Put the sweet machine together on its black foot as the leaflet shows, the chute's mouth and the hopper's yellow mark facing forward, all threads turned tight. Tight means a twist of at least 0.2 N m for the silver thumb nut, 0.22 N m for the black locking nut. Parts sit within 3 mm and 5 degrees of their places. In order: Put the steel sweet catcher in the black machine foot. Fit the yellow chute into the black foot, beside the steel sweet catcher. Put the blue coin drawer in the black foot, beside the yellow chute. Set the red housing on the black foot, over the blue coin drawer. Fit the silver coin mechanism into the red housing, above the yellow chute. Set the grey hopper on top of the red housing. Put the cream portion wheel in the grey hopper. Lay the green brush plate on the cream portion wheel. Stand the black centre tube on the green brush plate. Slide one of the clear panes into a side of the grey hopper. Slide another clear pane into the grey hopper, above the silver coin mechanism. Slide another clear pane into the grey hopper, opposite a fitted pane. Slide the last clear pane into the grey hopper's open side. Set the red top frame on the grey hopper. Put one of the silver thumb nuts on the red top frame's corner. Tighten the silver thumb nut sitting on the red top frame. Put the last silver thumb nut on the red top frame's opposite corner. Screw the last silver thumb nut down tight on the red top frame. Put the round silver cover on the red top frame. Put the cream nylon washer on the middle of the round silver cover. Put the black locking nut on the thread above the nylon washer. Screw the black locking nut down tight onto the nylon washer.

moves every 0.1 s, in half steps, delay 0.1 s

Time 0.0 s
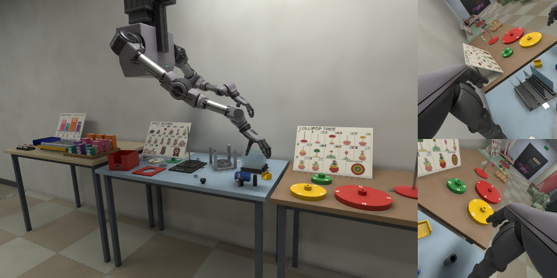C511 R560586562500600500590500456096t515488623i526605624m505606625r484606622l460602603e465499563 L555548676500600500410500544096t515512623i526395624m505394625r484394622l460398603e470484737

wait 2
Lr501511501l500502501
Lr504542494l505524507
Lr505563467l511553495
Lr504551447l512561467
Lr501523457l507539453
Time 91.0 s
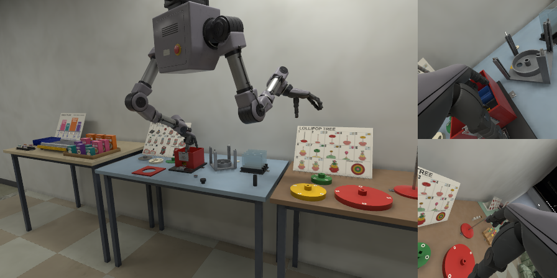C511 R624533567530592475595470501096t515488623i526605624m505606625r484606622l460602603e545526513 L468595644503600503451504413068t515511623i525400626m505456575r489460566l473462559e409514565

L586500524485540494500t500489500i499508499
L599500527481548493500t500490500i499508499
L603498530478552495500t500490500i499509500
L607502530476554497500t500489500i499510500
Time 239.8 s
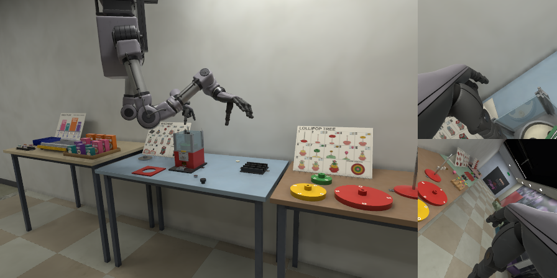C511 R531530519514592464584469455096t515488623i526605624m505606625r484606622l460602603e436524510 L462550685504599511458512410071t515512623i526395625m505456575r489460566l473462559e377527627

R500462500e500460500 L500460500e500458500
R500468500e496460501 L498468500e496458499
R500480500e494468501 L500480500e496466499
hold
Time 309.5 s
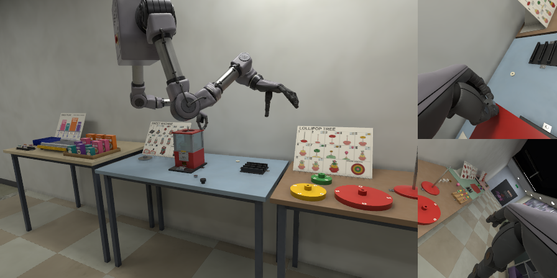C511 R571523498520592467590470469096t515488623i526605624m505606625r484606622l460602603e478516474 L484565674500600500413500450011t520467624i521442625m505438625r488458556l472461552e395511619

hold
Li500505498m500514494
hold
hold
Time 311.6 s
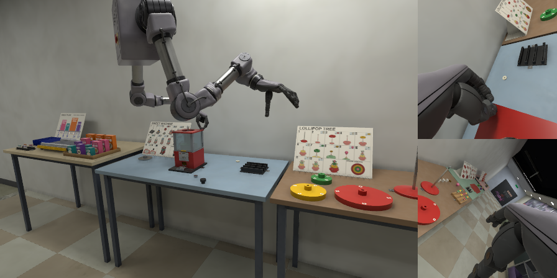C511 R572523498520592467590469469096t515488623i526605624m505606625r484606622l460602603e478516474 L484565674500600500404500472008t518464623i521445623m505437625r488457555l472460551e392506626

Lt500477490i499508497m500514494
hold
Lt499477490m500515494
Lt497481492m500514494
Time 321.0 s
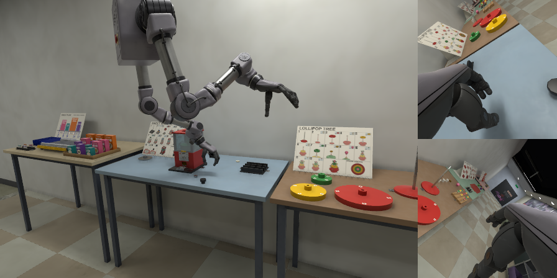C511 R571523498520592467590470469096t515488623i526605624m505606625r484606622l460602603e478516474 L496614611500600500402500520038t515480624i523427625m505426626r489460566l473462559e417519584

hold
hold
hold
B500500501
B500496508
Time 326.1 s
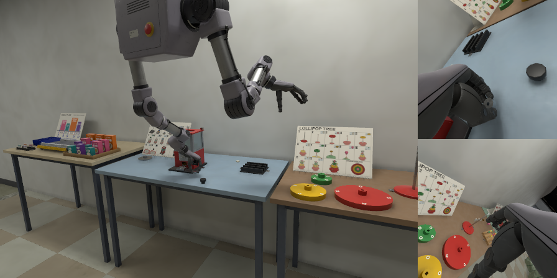C511 R596523546533592481594470518096t515488623i526605624m505606625r484606622l460602603e528516478 L472613611500600500411500454017t515470624i522438625m505438626r489460561l473462555e419519543

L480374530500450500500t501483495i499508498m500511496l500499498
L478372531500450500500r500499497l500499498
L478372531500450500500l500499498
L480372532500450500500l500499498
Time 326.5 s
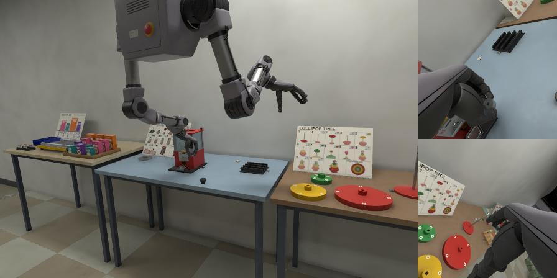C511 R596523546534592481594470518096t515488623i526605624m505606625r484606622l460602603e528516478 L468586617500600500432500426016t515470624i522439625m505438626r488459557l473461552e415518531

L480372532500450500500r500499499
L477390533500448500500
L473416537500440502500
L472446541500434502500
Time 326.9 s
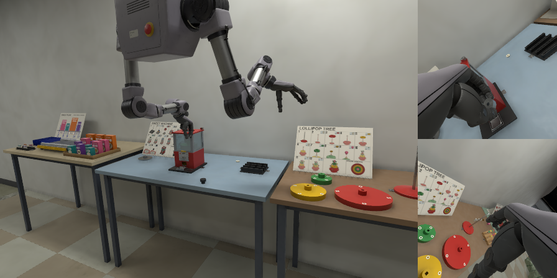C511 R596523546534592481594470518096t515488623i526605624m505606625r484606622l460602603e528516478 L462563624500600500467500406016t515470624i522439625m505438626r488458556l472461551e418518529

L474476541500436502500
L472490543500434500500
L470498542502432502500
L470500542502432502500
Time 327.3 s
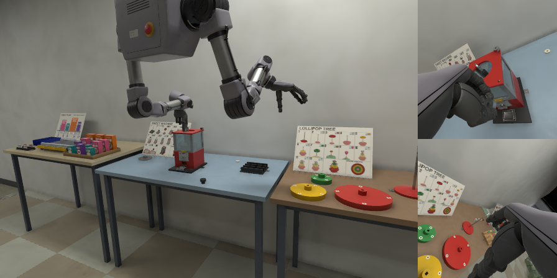C511 R596523546534592481594470518096t515488623i526605624m505606625r484606622l460602603e528516478 L456560633500600500514500401016t515470624i522439625m505438626r488458556l472461551e422518536

L474500543500434502500
L472500543500434500500
L472500543500434500500
L472500541500436502500
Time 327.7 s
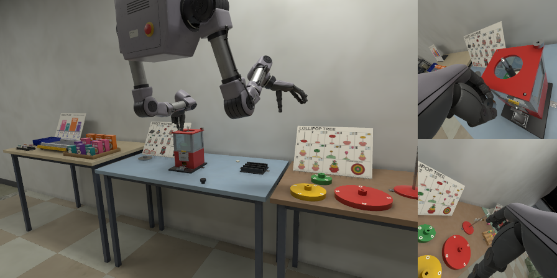C511 R596523546534592481594469518096t515488623i526605624m505606625r484606622l460602603e528516479 L451560640501600500554499416016t515470624i522439625m505438626r488458556l472461551e426518549

L470500542500434502500
L470500542500434502500t500483495m500511495r500499500l500499500
L470500540498434500500
L472498541498434500500
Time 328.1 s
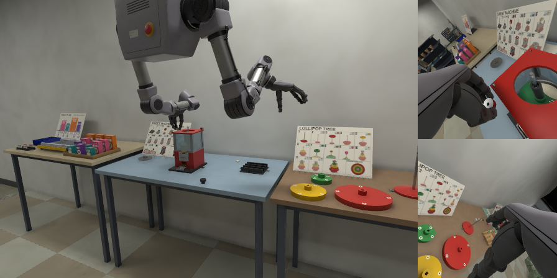C511 R596523546534592481594469518096t515488623i526605624m505606625r484606622l460602603e528516478 L445560649500600500587500451016t515470624i522439625m505438626r488457556l472460551e430515566

L472498541500436500500
L475498539500440502500
L475500533500446502500
L483498524500462500500
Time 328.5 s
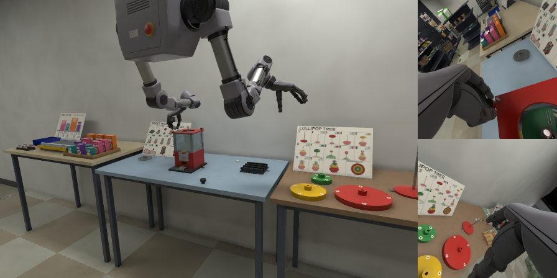C511 R597523546534592481594469518096t515488623i526605624m505606625r484606622l460602603e528516478 L438560658500600500600500500016t514470624i522439625m505438626r488457556l472460551e433508583

L493500509498484500500
hold
L500500500500500500500
hold
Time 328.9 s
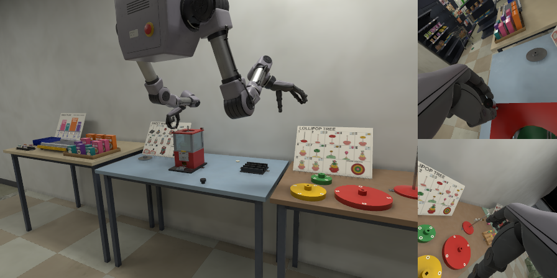C511 R597523546534592481594469518096t515488623i526605624m505606625r484606622l460602603e528516478 L437560659500600499600500507016t514470624i522439625m505438626r488457556l472460551e433506586

Lt502483495i500506498
hold
hold
L500502500498500500500
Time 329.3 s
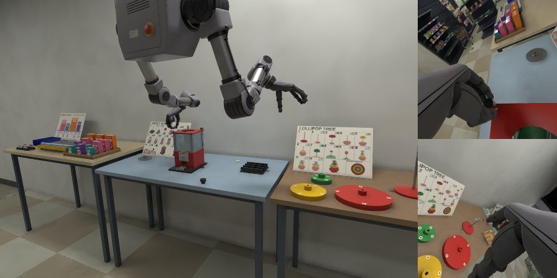C511 R596523546534592481594470518096t515488623i526605624m505606625r484606622l460602603e528516479 L437560660500600499600500507016t514470624i522439625m505438626r488457556l472460551e433506586

L500506500496500501500
L500508502494500503500
L502510502493500505500
L502510502494500503500
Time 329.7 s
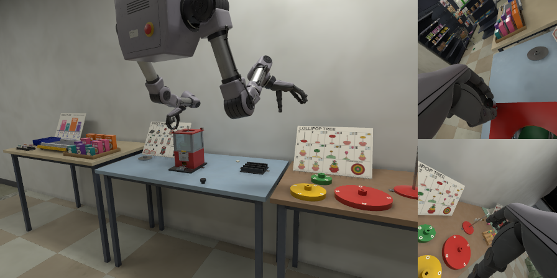C511 R596523546534592481594469518096t515488623i526605624m505606625r484606622l460602603e528516479 L437561660498600495600502507016t515470624i522439625m505438626r488457556l472460551e435504588

L500510500
L498508500t502483495m500512494
L498510500
L500510500
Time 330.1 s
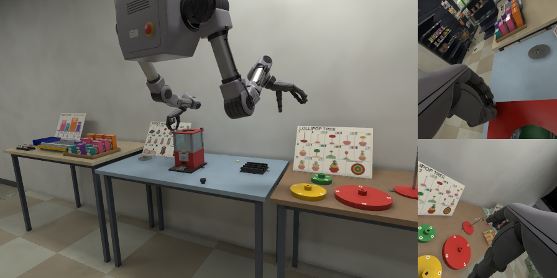C511 R596523546534592481594470518096t515488623i526605624m505606625r484606622l460602603e528516479 L437564660498600494600503507016t515470625i522439625m505439625r488457556l472460551e436504589

L502510500
L500508500
L500498500
L500498500
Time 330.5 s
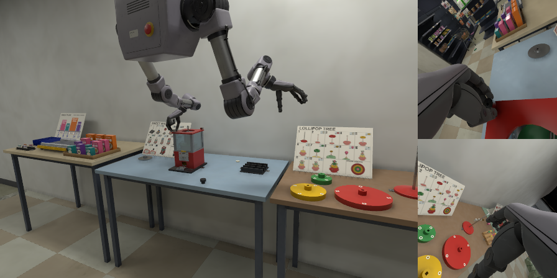C511 R596523546534592481594470518096t515488623i526605624m505606625r484606622l460602603e528516479 L437564659498600494600503507016t515470625i522439625m505439625r488457556l472460551e436504589

hold
hold
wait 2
L500500502500520502500
L502500502498544502500
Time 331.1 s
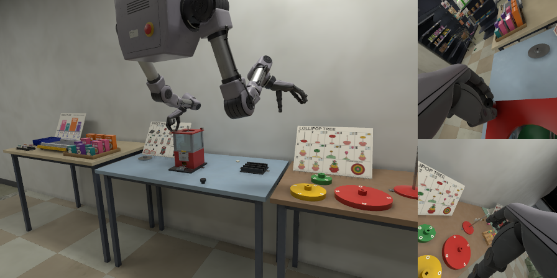C511 R597523546534592481594470518096t515488623i526605624m505606625r484606622l460602603e528516479 L437564660497600494600503498016t515470625i522439625m505439625r488457556l472460551e435504588

L502500500498576500500
L502502500500602500500
L502502498500614500500
L502500498500620500500
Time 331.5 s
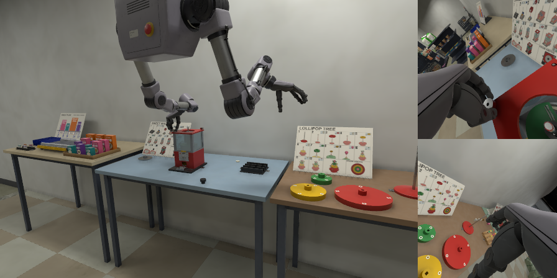C511 R597523546534592481594470518096t515488623i526605624m505606625r484606622l460602603e528516479 L438564660493600496572502431016t515470625i522439625m505439625r488457556l472460551e426514573

L500500498500620500500
L500502498500616498500
L500500498500618498500
L498500498500618498500
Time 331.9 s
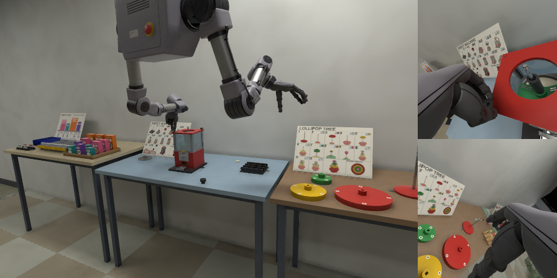C511 R596523546533592481594470518096t515488623i526605624m505606625r484606622l460602603e528516479 L438564659493600502496501400016t516470625i522439625m505439625r488457556l472460551e405517562

L498502500500618498500t499483495
L498502500500618498500
L496500499498616498500
L496500499498612498500
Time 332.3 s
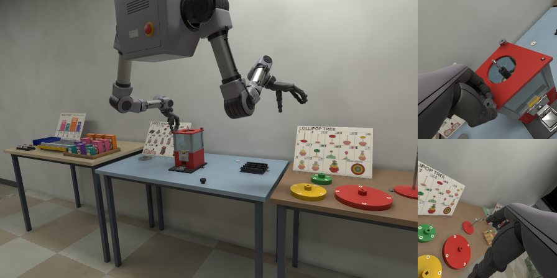C511 R596523546534592481594470518096t515488623i526605624m505606625r484606622l460602603e528516478 L438564659496600506429501430016t515470625i522439625m505439625r488457556l472460551e384509569

L496502501498612498500
L496502501498612498500
L496500503496614497500
L496500503496614499500
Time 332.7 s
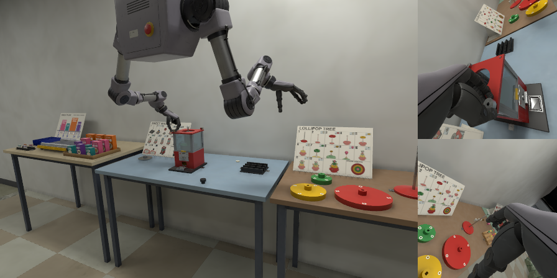C511 R596523546534592481594469518096t515488623i526605624m505606625r484606622l460602603e528516479 L437564659502600506401501516016t516470625i522438625m505439625r488457556l472460551e384501586

L496502503496618499500
L497502504498616500500
L497502504498608500500
L500502502496596501500
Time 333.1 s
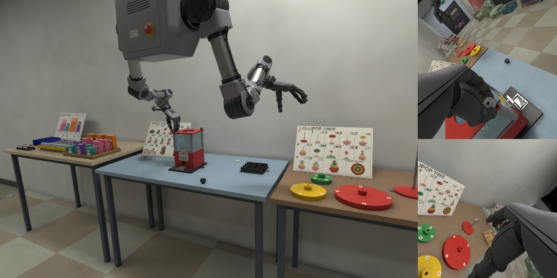C511 R597523546534592481594469518096t515488623i526605624m505606625r484606622l460602603e528516479 L437564659507600502442502582016t516469624i522437625m505438625r488457556l472460551e408495603

L502500502497582504500
L502498498498550502500
L502500498498518502500t498486495i499509497
hold
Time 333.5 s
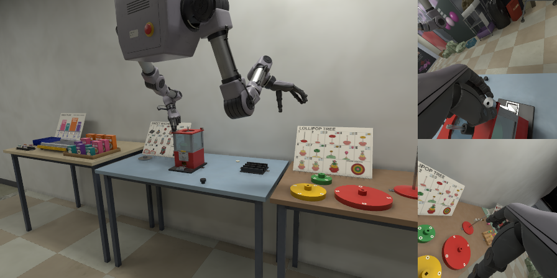C511 R596523546534592481594470518096t515488623i526605624m505606625r484606622l460602603e528516479 L437564659507600499469503595016t515469624i522438625m505438625r488457556l472460551e424485612

hold
hold
L500500500500500500500
hold
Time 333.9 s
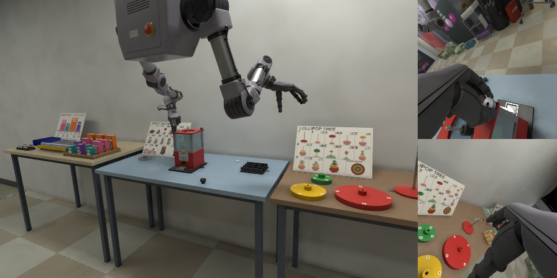C511 R596523546534592481594470518096t515488623i526605624m505606625r484606622l460602603e528516479 L437564659506600499470503595016t514470624i522438625m505438625r488457556l472460551e424485612

Lt500484495i500507498
hold
L502500500t501487497i500505499m500510496
L504500501501498506500t500495499i500502500m500504499
L506498499502496514500t500501500i500500499m500499500
